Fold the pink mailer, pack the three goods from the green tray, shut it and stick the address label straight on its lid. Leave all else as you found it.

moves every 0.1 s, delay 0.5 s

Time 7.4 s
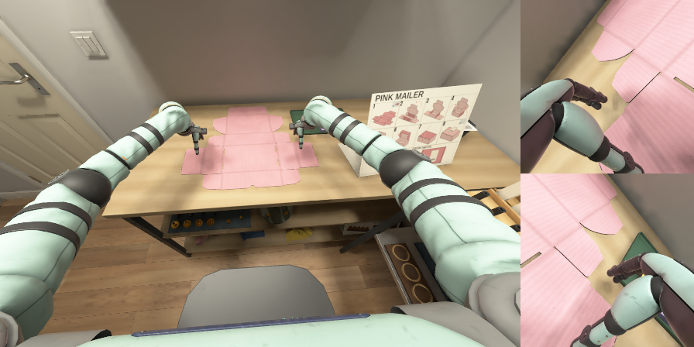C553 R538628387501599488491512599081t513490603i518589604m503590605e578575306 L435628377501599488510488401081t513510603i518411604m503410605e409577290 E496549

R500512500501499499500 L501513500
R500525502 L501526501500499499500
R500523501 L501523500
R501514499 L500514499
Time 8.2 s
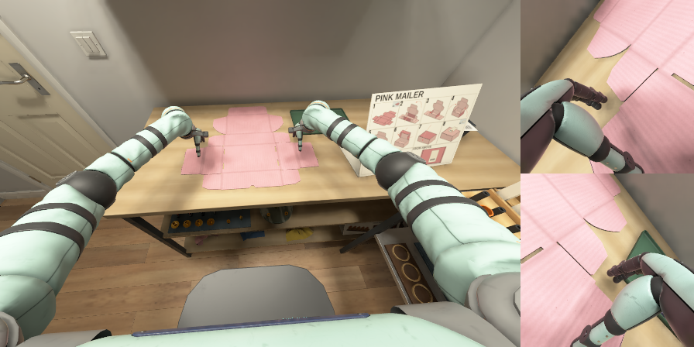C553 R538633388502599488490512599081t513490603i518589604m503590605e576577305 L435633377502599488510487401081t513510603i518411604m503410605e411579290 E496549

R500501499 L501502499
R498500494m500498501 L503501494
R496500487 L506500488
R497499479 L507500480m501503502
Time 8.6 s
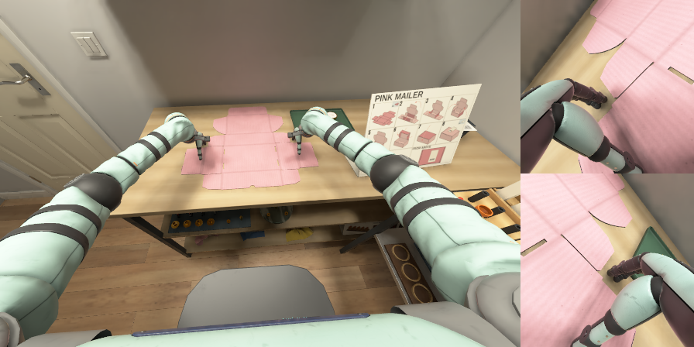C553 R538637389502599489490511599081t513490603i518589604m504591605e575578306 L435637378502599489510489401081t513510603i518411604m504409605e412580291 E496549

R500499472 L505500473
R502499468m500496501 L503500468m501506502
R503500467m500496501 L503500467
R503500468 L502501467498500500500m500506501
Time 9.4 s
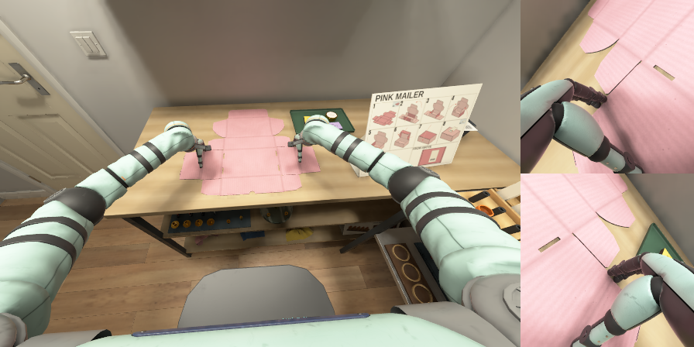C553 R538637375502599490490510599081t513490603i518590604m503590605e586582300 L438637366501599490510490401081t513510603i518410604m504408605e404584283 E496549

R503500468 L503501467
R503500468 L503501467m500505500
R503500468 L502501467
R503501468 L502501467
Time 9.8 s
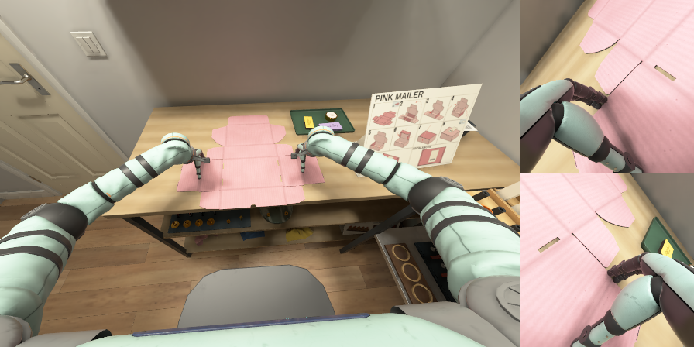C553 R540637362502599490490510599081t513490603i518590604m504590605e596583294 L439637352501599490510490401081t513510603i518411604m504410605e396586275 E496549

R502501470i500502499 L502500470i500499500
R501500480m500498500 L501500481m500503501
Ri500503499 L500501492m500502501
Rm500499500
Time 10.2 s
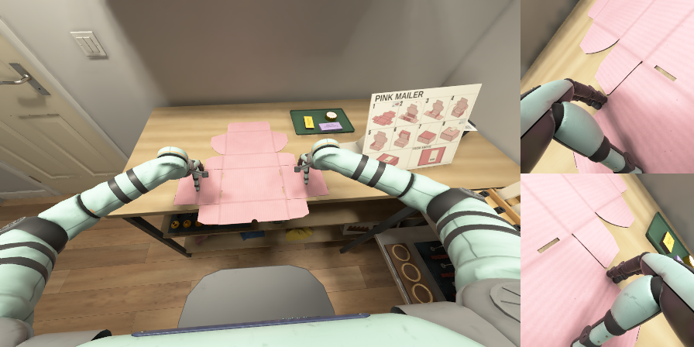C553 R541637349502599490490510599081t513490603i518587605m503589606e603584288 L441637339501599490510490401081t513511603i518411604m504411605e390587268 E496549

hold
R499498497i501503499 L499499500m500502501
R492485485499498500500m500500501 L493485506498499498500
R484473473500494500500 L486472514498498494500m500501501
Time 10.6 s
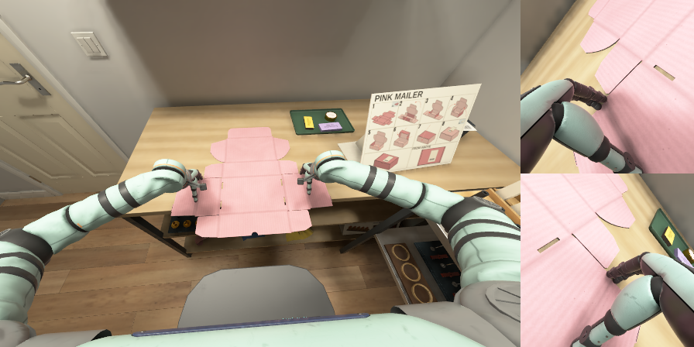C553 R542637340502599490490510599081t513490603i518587605m503588605e608585284 L442636330501599489510489401081t513511603i518410604m504412605e386588263 E496549

R479478469503484499500i500499500m500501500 L488475517496495486500m500498500
R475490469504475499500 L494486518494492479500
R474498469505471499500 L496493519494490475500m500498499
R474500470505469499500 L496495520494489473500
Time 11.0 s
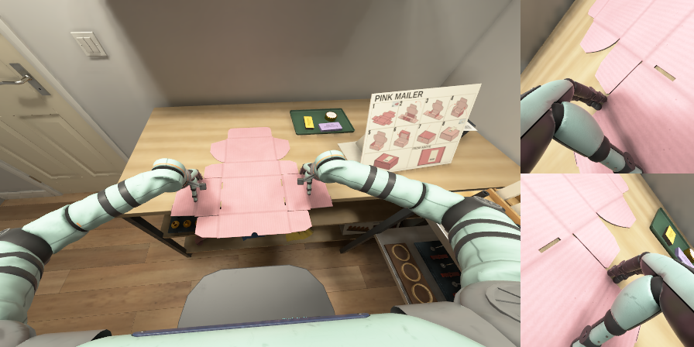C553 R541636338502599489489511599081t513489603i518590604m503589605e608584283 L441636330502599488510488401081t513511603i518410604m504413605e386587263 E496549

R474501471505468499500 L496495520494489473500m500499500
R474501471505469500500 L496496520494489474500
R474501470505469500500 L496497519494489474500
R475501470506469500500 L495497518494489474500
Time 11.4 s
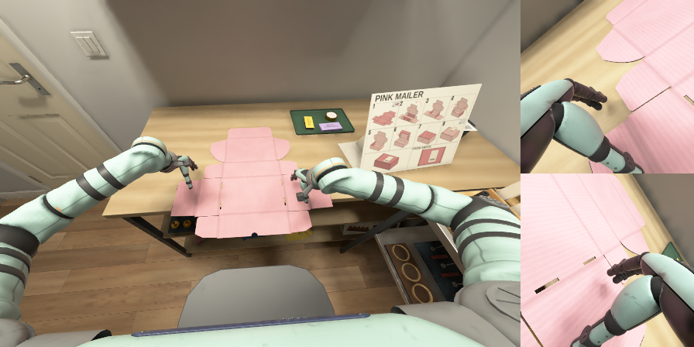C553 R532629325505600495463507593081t513489603i518589604m503589606e610583283 L438627338527595483515479404081t513511603i518410604m504412606e383582264 E496549

R476502472505470500500e493499508 L495498518494489474500
R479503476504474500500e492498510 L495498519494489474500
R487507484503483500500 L495499519494489474500
R494512492502491500500 L496500518494490475500
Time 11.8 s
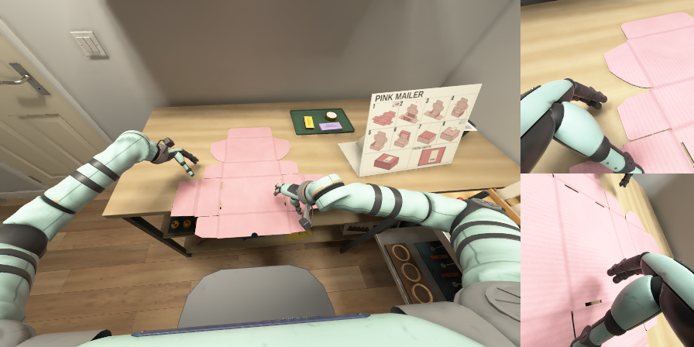C553 R521630313506600506424501565081t513489603i518589604m503589606e609585282 L437625347565574483519462409081t513511603i518410604m504410605e385584263 E496549

R498514496 L500502516495491480500
R500515498 L504505514497493485500
R501516499 L510510511499496491500
R501514499 L515513508
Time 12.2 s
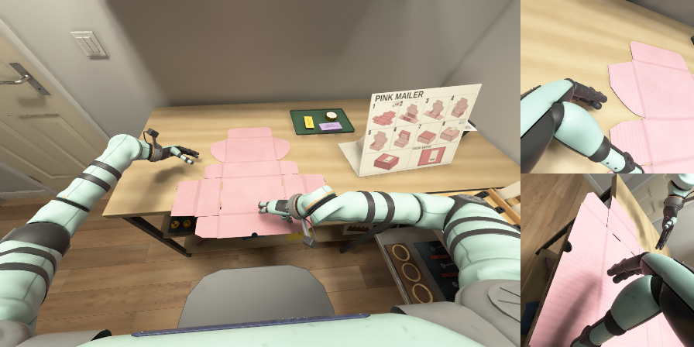C553 R511632302502599516405498530081t513489603i518589604m503589606e606585285 L435624356591540491515447416081t513511603i518410604m504410605e390589266 E496549

R500509499 L522507505500499500500
R500503499 L528501503
L531500501
L529499500
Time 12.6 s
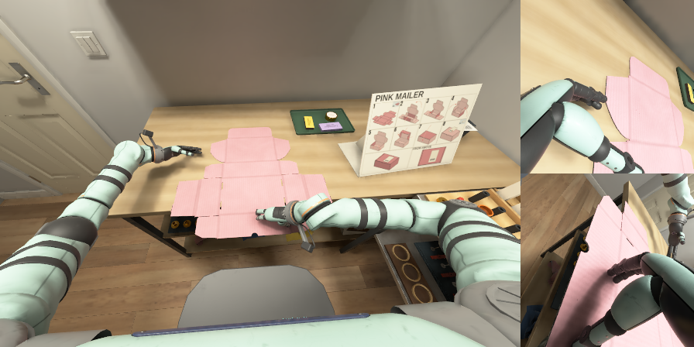C553 R510639301502599517403497525081t513489603i518589604m503589605e605589283 L436625364599512500507439421081t513511603i518410604m504410605e399594271 E496549

Rm501500500 L518499500
hold
R500500500
Rm501499500
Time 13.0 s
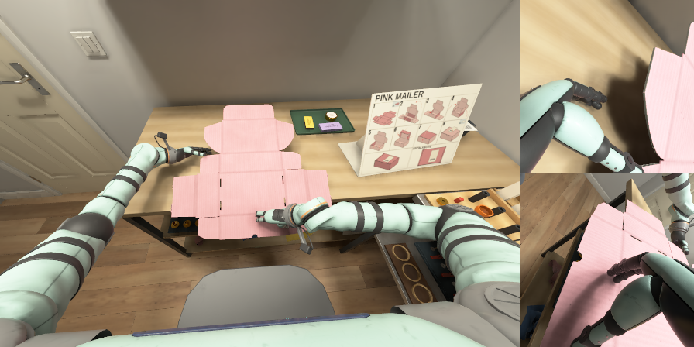C553 R510642300501599517403497525081t513489603i518589604m503590605e605591281 L446628366599511501507439421081t513511603i518410604m504410605e405596274 E496549

hold
hold
L500498498
hold
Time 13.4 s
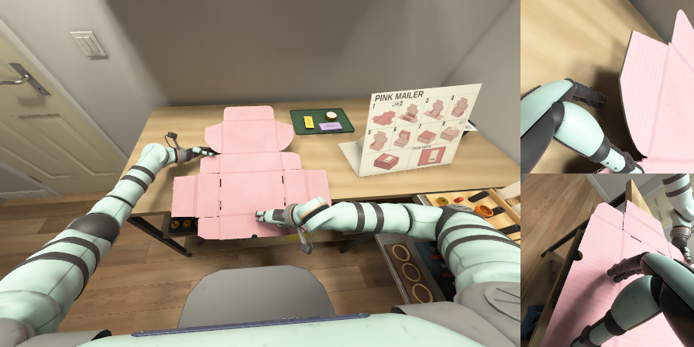C553 R510642301501598517403497525081t513489603i518589604m503590605e605591281 L452629367599511501507439421081t513511603i518410604m504410605e407597275 E496549

hold
hold
R500483506501500499500
R500469512503500498500m500499501
R501475513508500498500
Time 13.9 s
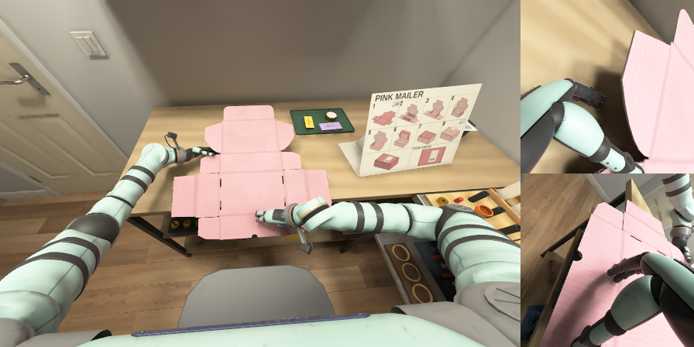C553 R510642301501598517403497525081t513489603i518589604m504590605e605591281 L452629367599511501507439421081t513511603i518410604m504410605e407597274 E496549

R503488513513500497500m499500500 Li500501500
R504495512515500496500
R503497512516500496500
R503497512517500496500
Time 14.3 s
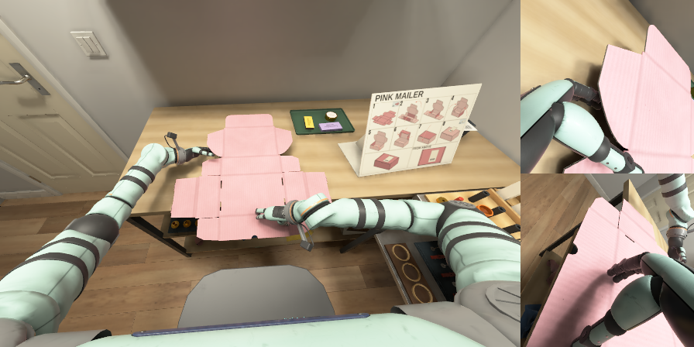C553 R510637303502598519403497525081t513489603i518589604m504589605e605589283 L452628367599511501507439421081t513511603i518410604m504410605e407597274 E496549

R503498512517500496500
R503499512516500496500
R504500512515500497500
R503502511513500498500
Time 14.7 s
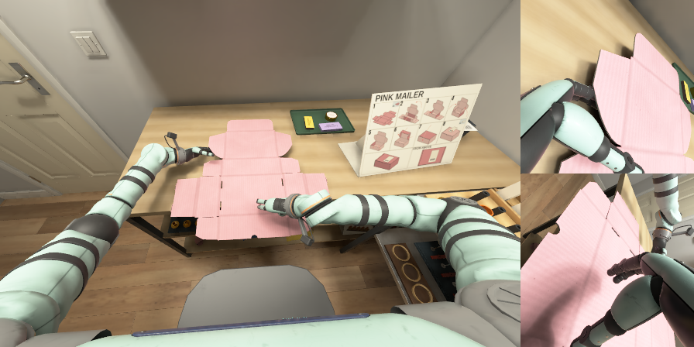C553 R511632309506593537403497524081t513489603i518589604m503589605e604588284 L452628367599511501507439421081t513511603i518411604m504410605e407597274 E496549

R502505508510500498500
R501509506506500498500
R500512505503500499500
R500513504
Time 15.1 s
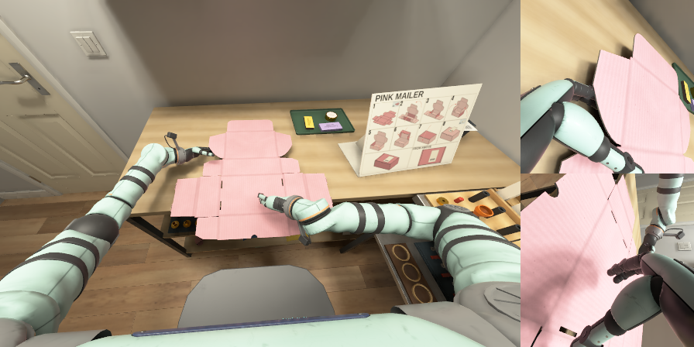C553 R512632316511580559403496523081t513489603i518589604m503589605e604592281 L452629367599511501507439421081t513511603i518411604m504410605e407597274 E496549

R500512503 Li500502500
R500508502 Li501503501
Ri502499501 Li501504501
Li500506502
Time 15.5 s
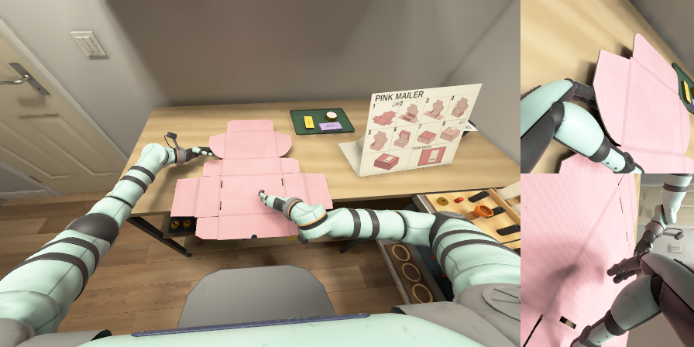C553 R513635320513572568403496523081t513489603i518589604m503589605e603595279 L452628367599511501507439421081t513511603i518411604m504410605e407597274 E496549

Rt505501501 Li500507502
L503497499501500501500i500507502
Rt506502501i504499500 L511492493506502502500
R502504501 L518487487512504504500
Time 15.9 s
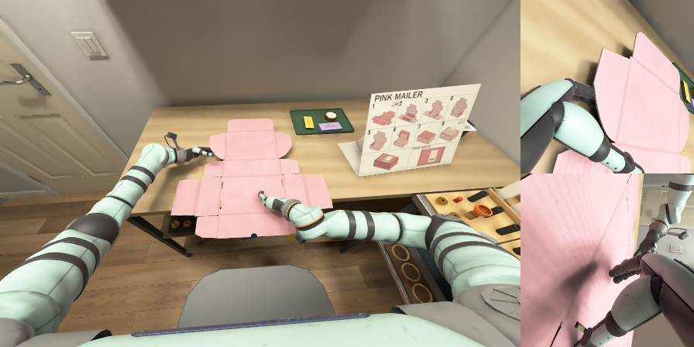C553 R513638322512571569403495522081t510489603i515590603m503589605e602597279 L452628367599511501507439421081t513511603i518412604m504410605e407598275 E496549

Rt506503501 L515480483515504505500
Rt506503502i507498501 L509474480516503504500
Rt507503501i508498501 L506473478515502504500
Rt507503501i509497501 L503475476514502504500
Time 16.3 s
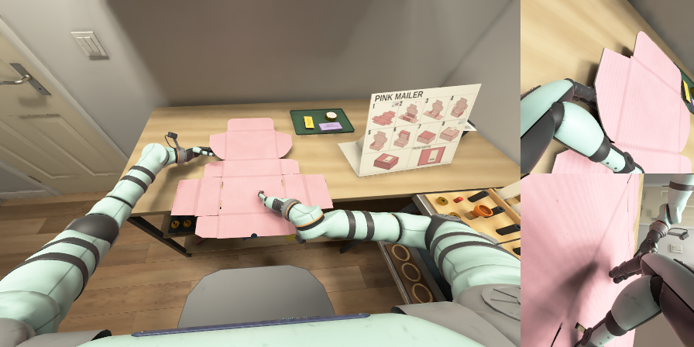C553 R513638322512571569403495522081t510488602i515589604m503589605e602597279 L453628367599512501508440420081t513511603i518418606m504410605e407598275 E496549

Rt506503501i510496501 L502478474514502504500i500503501
Ri510494502 L503482471514502504500
Rt507503501i510490504 L503485468513502503500i500504501
Rt506504501i508487505 L503489466513502504500
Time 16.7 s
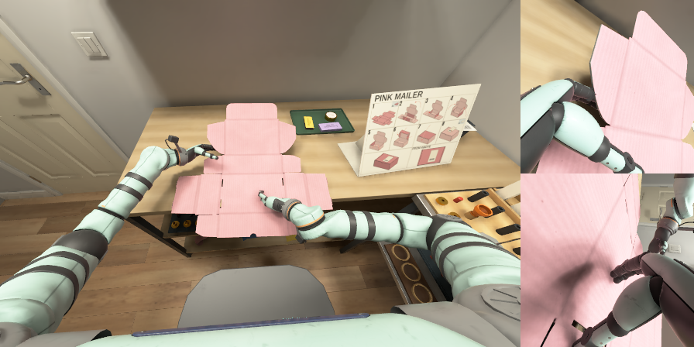C553 R513638322511571569403494522081t512489603i513591603m503589605e602596279 L458619359598519500508460409081t513511603i518418606m504410605e402601267 E496549

Ri508486504 L504494465513502504500
Ri509486504 L504497465512501503500
Rt508506502i509486503 L504501464511501503500
Rt508507502i507486503 L504505464511501503500i501503500
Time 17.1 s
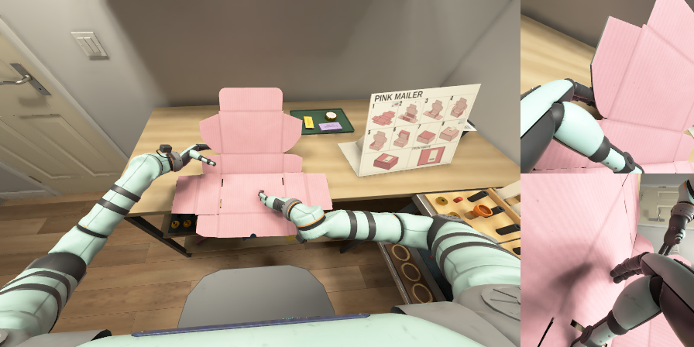C553 R513638322511571570403493522081t513488603i514590602m503589605e603596279 L459611347596527503509481402081t513511603i517416606m504410605e395603256 E496549

Rt509507503i506485503 L504508465508501502500e505509462
Rt509508503 L504512467505501501500i501502500
Ri505486503 L503515469504500501500i500504501
L503515475503500500500i500505502
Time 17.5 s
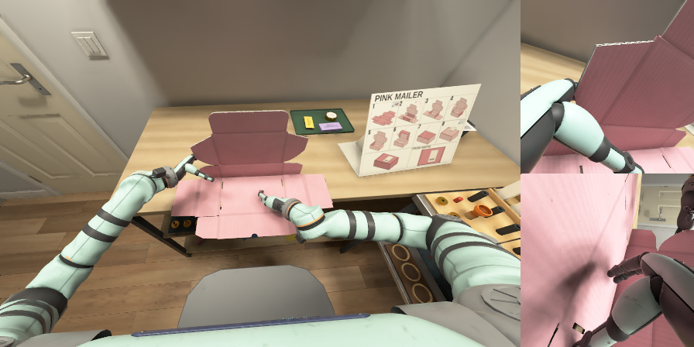C553 R513638322511571569403494522081t511487602i518588604m503589605e603596279 L461609332594532508508500400081t513511603i517417606m504410605e392606241 E496549

Rt509508503 L502501500500501500500i499506502
L500485529496501500500i500503500
Rt509508502 L498481543493501499500i500500499
Ri504486503 L497484546490500498500i500496499
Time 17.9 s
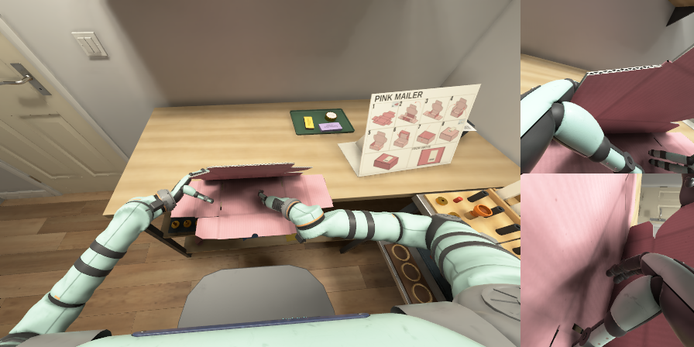C553 R512638323511571569403494522081t512488603i519587605m503589605e603596279 L462614317593534511508511401081t513511603i518417605m504410605e394610224 E496549

Rt509508502 L497489546487499496500i500491498e500491547
Rt510509503 L496495544485499495500i500491498e503491544
L494503538484499495500e504490537
Ri504486503 L491511531485499496500
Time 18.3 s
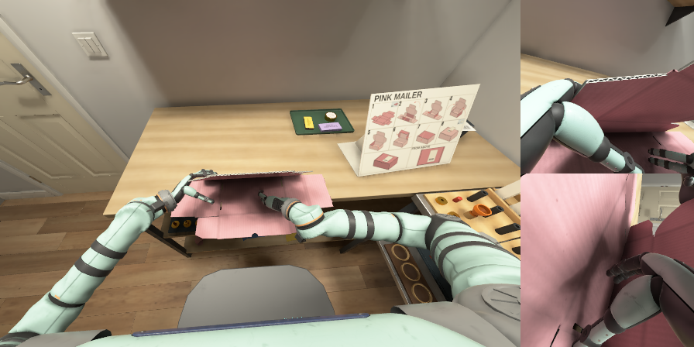C553 R512638323511571569403494522081t512489603i519587605m503589605e602597279 L462613321594533510507509401081t513511603i518422607m504410605e394609225 E496549

L486518517487499499500
Rt510509503 L481525502489500501500i500499500
Ri503486503 L479529491491500503500
L480529487493501504500
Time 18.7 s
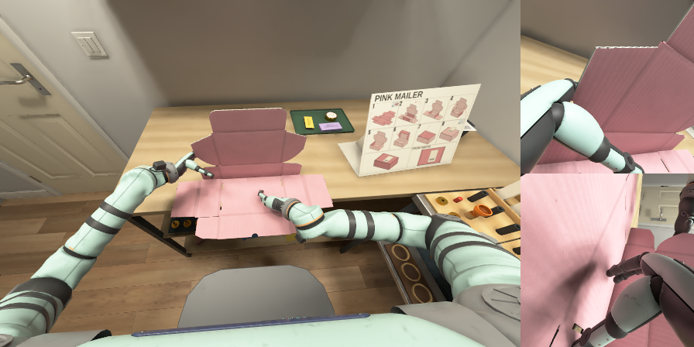C553 R512638322512571569403494522081t512489603i519587605m503589605e602596279 L460610340596528504507489401081t513511603i518413605m504410605e393605245 E496549

L487518491
L496506496
Rt511509503
Li499502501
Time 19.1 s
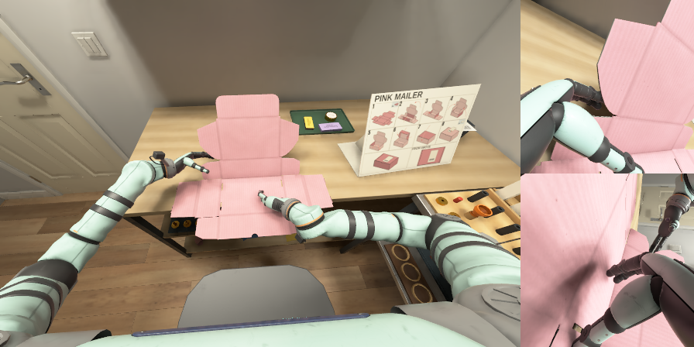C553 R512638322512571569403494522081t512489603i519587605m503589605e602596279 L453619344597526499507470405081t513511603i518411604m504410605e393602252 E496549

hold
Ri503486503
L502499501
hold
